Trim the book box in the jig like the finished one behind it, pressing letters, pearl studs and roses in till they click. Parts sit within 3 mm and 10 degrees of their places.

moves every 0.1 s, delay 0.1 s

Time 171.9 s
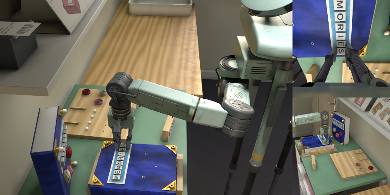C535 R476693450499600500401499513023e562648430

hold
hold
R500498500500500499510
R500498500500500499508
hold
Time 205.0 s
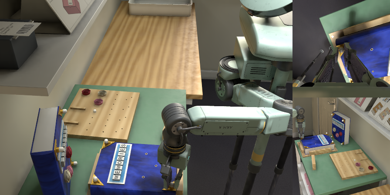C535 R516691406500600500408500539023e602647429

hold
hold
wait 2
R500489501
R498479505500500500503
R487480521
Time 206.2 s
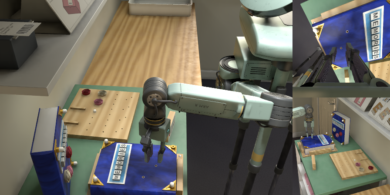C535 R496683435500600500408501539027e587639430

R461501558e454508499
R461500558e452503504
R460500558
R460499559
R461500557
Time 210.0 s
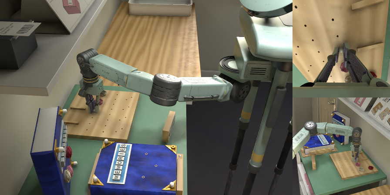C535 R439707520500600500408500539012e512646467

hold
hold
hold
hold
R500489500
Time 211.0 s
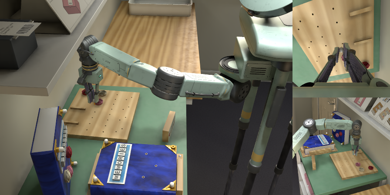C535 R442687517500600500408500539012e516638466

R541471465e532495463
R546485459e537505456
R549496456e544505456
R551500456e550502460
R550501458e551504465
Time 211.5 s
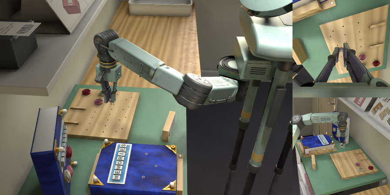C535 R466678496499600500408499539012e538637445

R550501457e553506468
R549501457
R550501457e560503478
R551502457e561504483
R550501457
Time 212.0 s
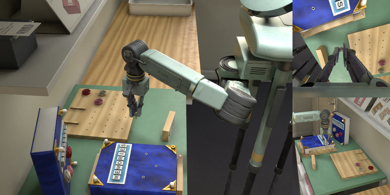C535 R492678474499600500408499539012e569639431

R551501456
R549502458
R543506463e554507501
R538509468e552496508
R526511479e536494509
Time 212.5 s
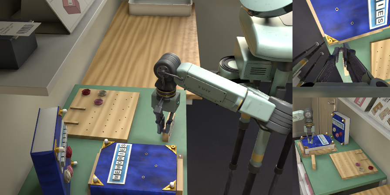C535 R516680453499600500408499539012e599644429

R516512486500500499500
R508511493
R503507497
hold
R500501500
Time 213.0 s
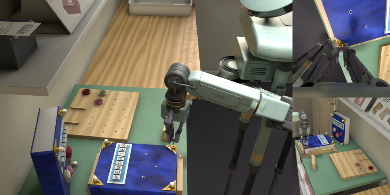C535 R520685449500600500408500539012e606645430

R500501500
hold
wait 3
R500501500
R500504500
R500506499
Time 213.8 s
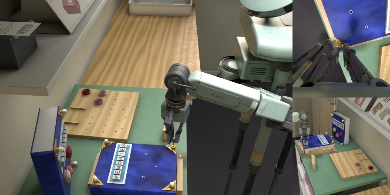C535 R520685449500600500408500539012e606645430

R500506499
R500505500
R500505500
R500506500
R500506500
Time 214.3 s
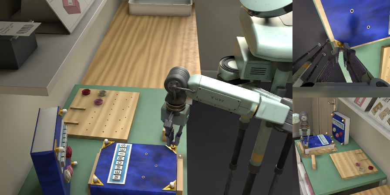C535 R520689449500600500408500539012e606647430

R500506500
R500506500
R500504500
hold
R500500500
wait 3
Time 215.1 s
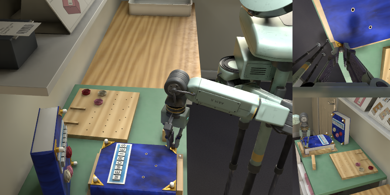C535 R520690449500600500408500539012e606648430

hold
hold
R500504500
R500508500
R500510500
R500512500
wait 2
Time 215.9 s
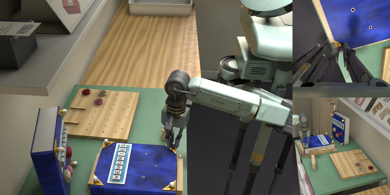C535 R520691449499600500408500539011e606648430

R500504501
R500499501
R500498501
hold
hold
R500500500500500500500
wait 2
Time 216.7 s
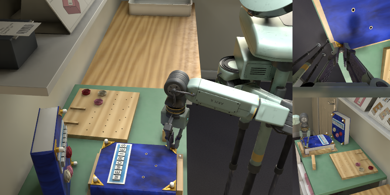C535 R520691449500600500408500539011e606648430

hold
R500500500500500500512
hold
hold
hold
hold
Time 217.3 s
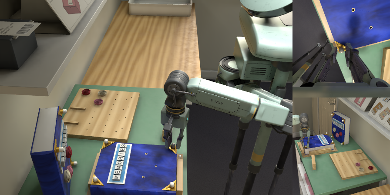C535 R520691449500600500408500539023e606647430

hold
R500488501
R497478505500501500531
R484480519500502500500
R469489533500504500500
R460496542500506500500
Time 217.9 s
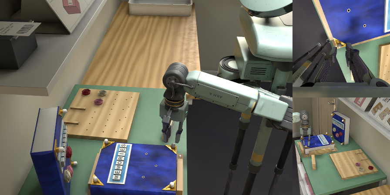C535 R516684454500600500409500541032e598642430

R456498548500507500500e441489500
R456499549501508501500e434503500
R455500548501508501500e433505504
R455501547500509500500e436498512
R456500548500509501500e439493520
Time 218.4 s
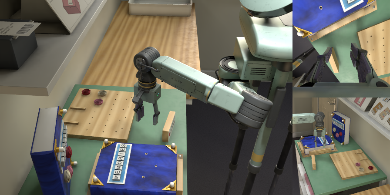C535 R490683482501600500416501555054e564639433

R455500550500510501500
R454500549500510501500
R454501549501510501500
R456501548501509501500
R455500549500509501500
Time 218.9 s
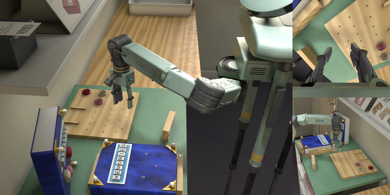C535 R469683505501600500426501567054e533637449

R454501549500509501500
R455506548500508501500
R458513545500508501500
R465523537500507502500
R475531525501505502500
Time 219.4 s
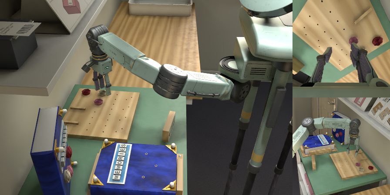C535 R447687531501600499437501578054e511641473

R485530513501503501500
R493524505500502501500
R498515501
R500508499
hold
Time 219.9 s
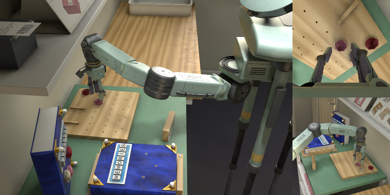C535 R442699536500600500441500581054e508646475

R499502499
hold
R500500500
hold
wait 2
R501505500
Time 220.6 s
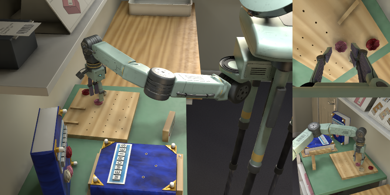C535 R441699536500600500441500581054e508646475

R501509500
R500511500
R500511500
R500510500
R500509500
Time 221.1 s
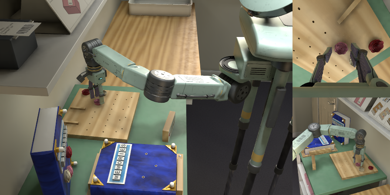C535 R442704536500600500441500580054e507648474

R500506500
R500503500
hold
R500500500500500500481
hold
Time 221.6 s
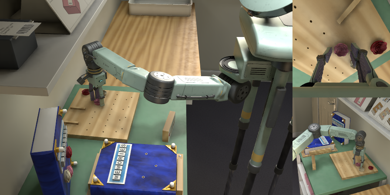C535 R442706536500600500441500581054e507649474

hold
hold
hold
hold
hold
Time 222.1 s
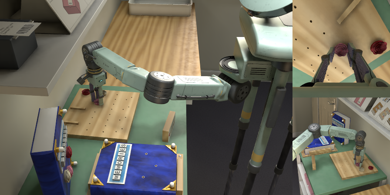C535 R442706536500600500441500581036e507649474

hold
R500490500
R501477499
R503461496
R506453490
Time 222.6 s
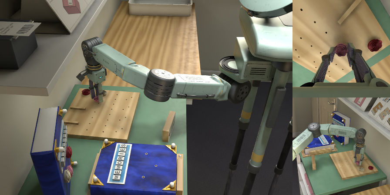C535 R442697535500600500441500581036e508645474

R514453475e517481484
R524464460500499499500
R530478448
R532490445
R533498443
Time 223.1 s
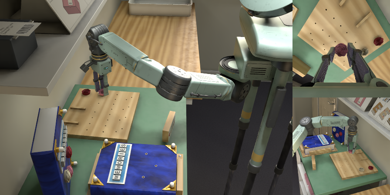C535 R454681514500600500440500580036e523637458

R534501442500499499500
R534501443
R535501442500499499500
R534501443
R533501443e546511473
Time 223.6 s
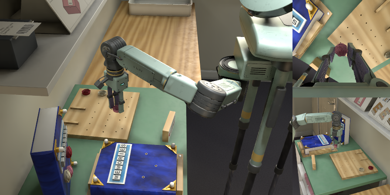C535 R472681484499600500439499579036e547639439

R534501442500499499500
R534501442
R534501442
R534501443
R534502443499499499500e547500494
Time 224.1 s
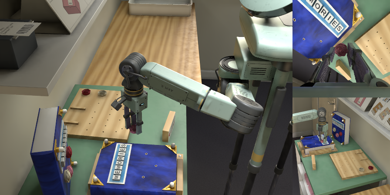C535 R489681454499600501438499579036e572645428

R533503443e545496498
R529507451e536501499
R524513459500499500500
R515516474
R508516486
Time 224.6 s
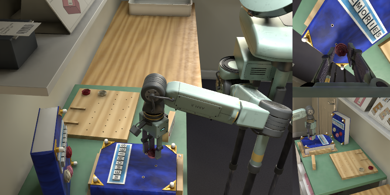C535 R504686430499600501437499578036e591648427

R503512495
R501508498
hold
R500501500
hold
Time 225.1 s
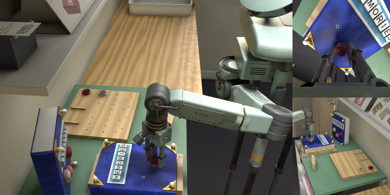C535 R504689429500600500437500578038e592650427

R500500500500500500497
hold
hold
R500500500500500500506
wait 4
R500502500
R500504501
R501505501
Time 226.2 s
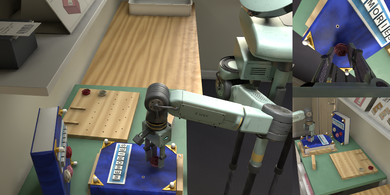C535 R504690429500600500437500578038e592650426

R501505500
R500505500
R500505500
R500505500
hold
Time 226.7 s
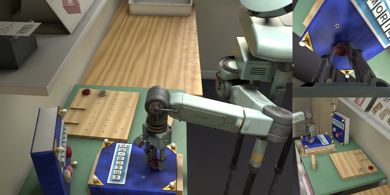C535 R504693429500600500437500578038e592651426

R500500500
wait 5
R500503500
R500505500
R500506500
R500506500
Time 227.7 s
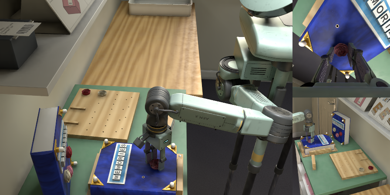C535 R504693429499600500437500578039e593651426

R500507500
R500506500
R500502500
R500499500
R500498500
hold
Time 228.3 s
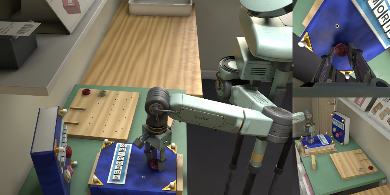C535 R504693429500600500437500578038e592651426

hold
R500498500500500500510
hold
hold
hold
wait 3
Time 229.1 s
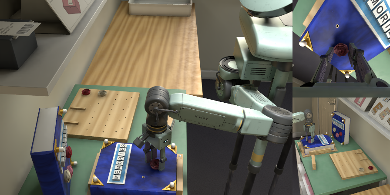C535 R504692429500600500437500578049e592651426

hold
hold
hold
R500490501
R498479503500500500506
R489477517
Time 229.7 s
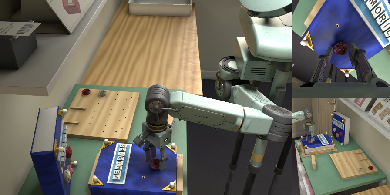C535 R504688430500600500437500578049e592649427

R478482534500499500500
R469490549500498499500
R465495556
R463499559500497500500
R462500559500497501500
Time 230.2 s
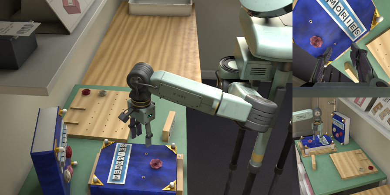C535 R487683457501600499434501575054e573641430

R463500558500497501500
R462500559501497501500
R463500558501497501500
R462500559501497501500
R462500560500497501500e443506528
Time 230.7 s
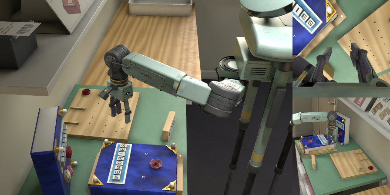C535 R469683485500600500431500572054e546636441

R463500559500497500500e443512531
R463501557500496500500e449507536
R463500558500496501500
R463500558500497501500
R462500558501497501500
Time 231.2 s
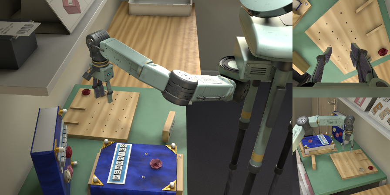C535 R449683517501600500426501567054e519638463

R461500559501497501500
R462501558500497502500
R463506557500498502500
R465513554500498501500
R472523543500498501500
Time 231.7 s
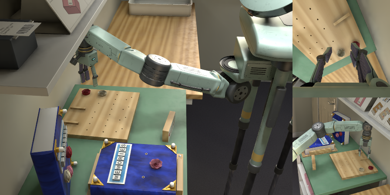C535 R430686548501600500423501564054e502642497

R480530529
R488528514500499502500
R494522505
R498514500
R499508499
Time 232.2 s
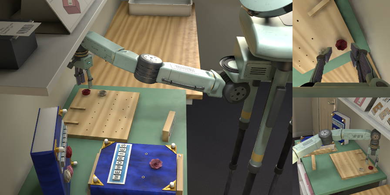C535 R425698556500600500422500562054e498649506

R499504499
hold
R500501500
hold
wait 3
R499504500
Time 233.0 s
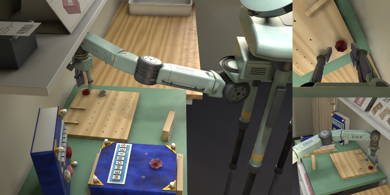C535 R424699556500600500422500562054e498650505

R499509499
R499512499
R500511499
R500510500
R500509500
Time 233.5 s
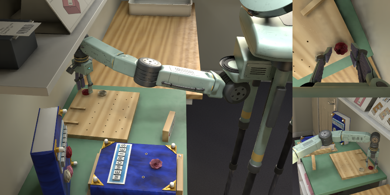C535 R424704556500600500422500562054e497652504

R500506500
R500503499
hold
hold
R500500500500500500481
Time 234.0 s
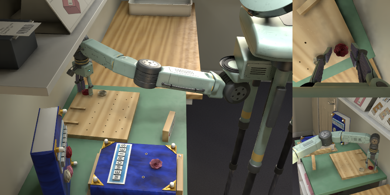C535 R424706556500600500422500562054e497653503

hold
hold
hold
hold
hold
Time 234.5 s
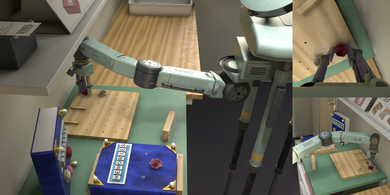C535 R424706556500600500422500562037e497653503

hold
hold
R500490500
R500477500
R503461497
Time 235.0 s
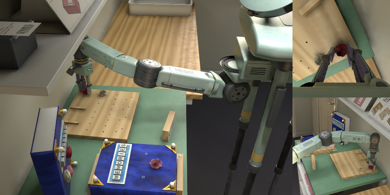C535 R424702556500600500422500562036e498651504

R507452490
R515453476500499500500
R523463463
R530478453
R534490447
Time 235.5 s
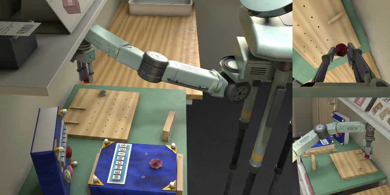C535 R435681538499600500421499562036e505639489

R534498446
R535500446500499498500
R535500447
R535501445e537501451
R535501445e539504455
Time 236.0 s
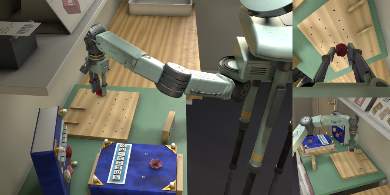C535 R451680513499600500421500561036e523636460

R535502444500499499500
R535501446
R535501446
R536501445
R536501445500499499500
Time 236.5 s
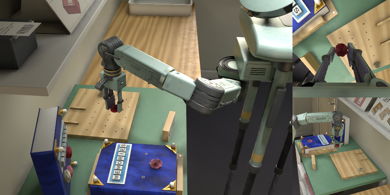C535 R470681484499600500420499560036e547638440

R535501445
R534501446
R534502446
R534503447
R531508453500499499500
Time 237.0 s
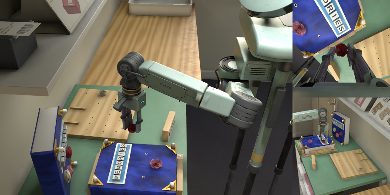C535 R489682453499600500420499559036e572642430

R525513461e530516491
R516516474
R509515486
R504512494
R502508497
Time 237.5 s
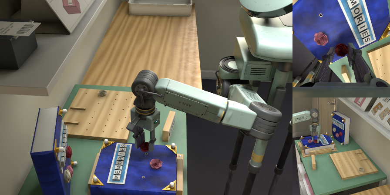C535 R496688443500600500419500559036e582649427

R500504499
hold
hold
R500500500500500500497
hold
R500500500500500500506
